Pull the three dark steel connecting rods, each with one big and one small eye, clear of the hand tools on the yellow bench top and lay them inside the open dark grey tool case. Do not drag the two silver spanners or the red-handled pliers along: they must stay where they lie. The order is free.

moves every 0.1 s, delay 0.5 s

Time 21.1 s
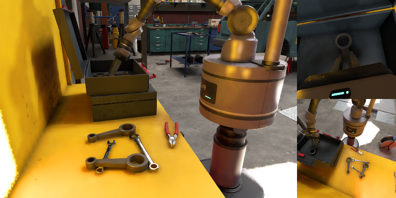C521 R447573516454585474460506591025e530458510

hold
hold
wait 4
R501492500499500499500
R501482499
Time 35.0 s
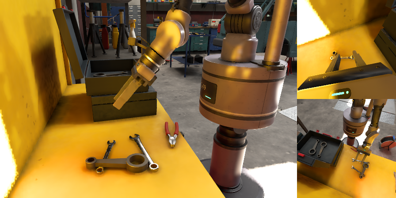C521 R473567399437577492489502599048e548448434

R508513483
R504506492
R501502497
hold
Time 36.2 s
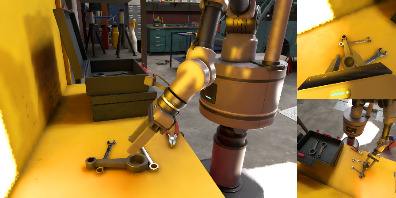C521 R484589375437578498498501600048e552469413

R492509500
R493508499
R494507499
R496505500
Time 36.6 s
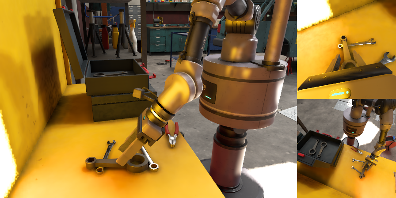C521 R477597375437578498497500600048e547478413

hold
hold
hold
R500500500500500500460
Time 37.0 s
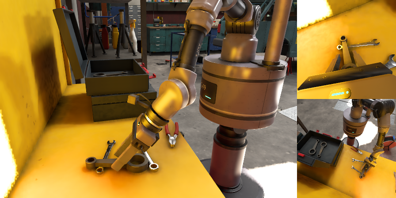C521 R474601375437578498497500600048e545483413

R500500500500500500460
R500500500500500500460
hold
R500500500500500500467
hold
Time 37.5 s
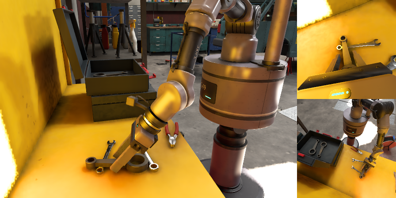C521 R473602375437578498497500600048e544484413

R500496500
R500491500
R500481500
R500471500
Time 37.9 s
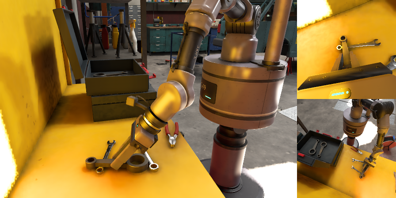C521 R473602375437578498497500600025e544484413

R501467500
R501472500
R500482500
R499491500
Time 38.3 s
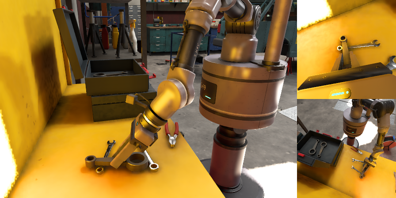C521 R473600375437578498497500600025e544483413

hold
hold
R501499500
R501496504
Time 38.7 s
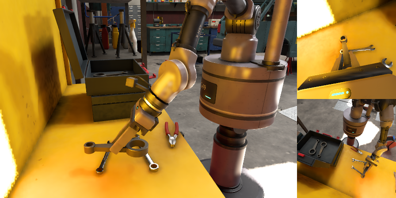C521 R473589375437578498497501600025e546473415

R500489512
R499481523500499499500
R499473533501498499500
R498468540501496500500
R498466543500494501500
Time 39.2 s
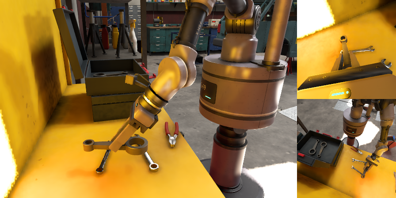C521 R473587375437578498497500600025e547472416

R498466544499493501500
R498467543499493500500
R497467544500493501500
R496468545500493503500
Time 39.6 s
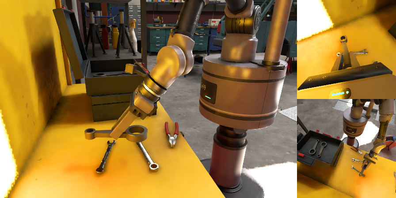C521 R472580384438578496495500600025e546462422

R496470545500494503500
R496473545500495503500
R495477545500495504500
R493481544500495503500
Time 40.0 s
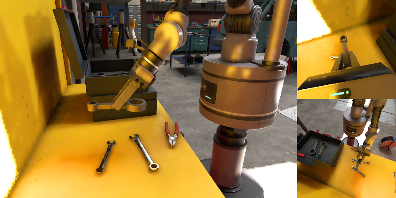C521 R471565402438577488483502599025e547445438

R492487543501496502500
R490493543501496501500
R488497545501496500500
R486498549502497500500
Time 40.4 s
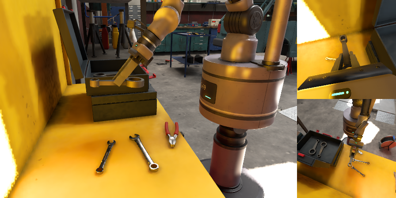C521 R470553419436575482474502597025e551434455

R486498551503499500500
R484499552504501500500
R485508549503502499500
R487523542502501496500
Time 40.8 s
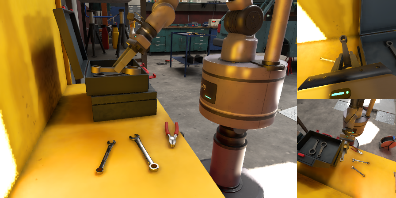C521 R466547440435572476465500594025e552430468

R490536530501500495500
R495543517501499496500
R499539508500499497500
R500528503
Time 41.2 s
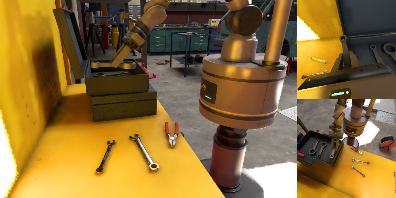C521 R460547462436574476463498593025e549431479

R501519500
R501513498
R501507498
hold
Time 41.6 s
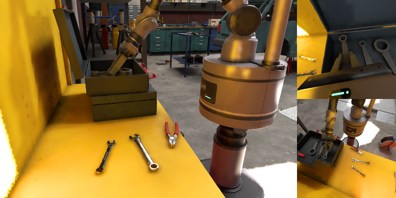C521 R456559475441577477463499593025e538441486

R501500500
hold
hold
R500499500
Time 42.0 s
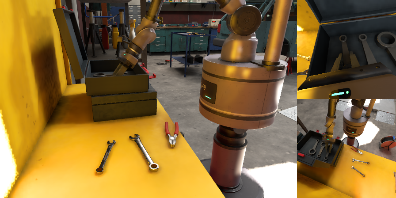C521 R455571477442578477462500592025e531448488

hold
hold
hold
R500500500500500500523
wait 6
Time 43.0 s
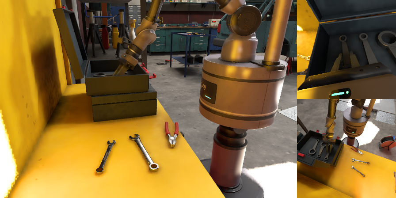C521 R456572477442578476462500592025e531448488

hold
R500493500500500500540
R500485500500499500540
R502475501500499500540
R504467501500500500540
R506460502500500500540
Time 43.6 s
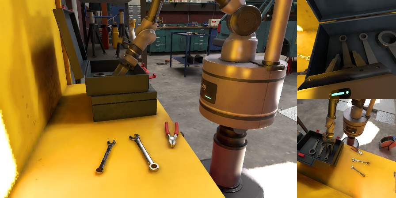C521 R456572477442578477462500592048e531448488

R508457503500500500522
R509458504
R509463503
R507473503
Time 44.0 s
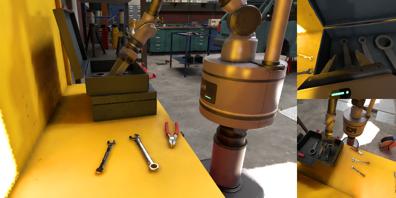C521 R456566477442578476461499592067e535444488

R505483502500500499500
R502491501
hold
hold
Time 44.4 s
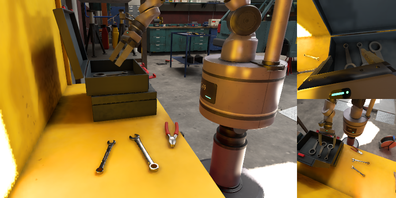C521 R460545478442578476462499592110e548432486

hold
hold
hold
hold
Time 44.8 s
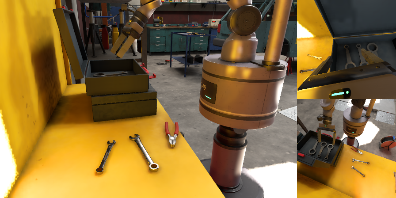C521 R461539479442578477462499592110e555428486

hold
hold
hold
hold
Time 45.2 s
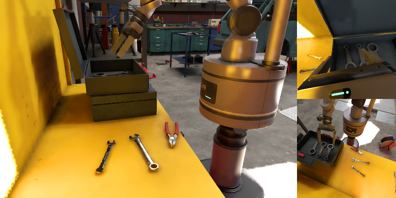C521 R461539479442578477462499592110e555428486

hold
hold
hold
hold
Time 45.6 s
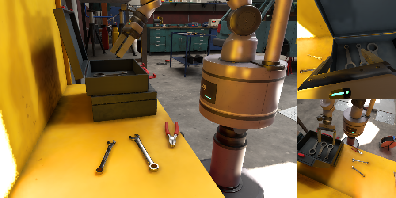C521 R461539479442578477462499592110e555428486

done
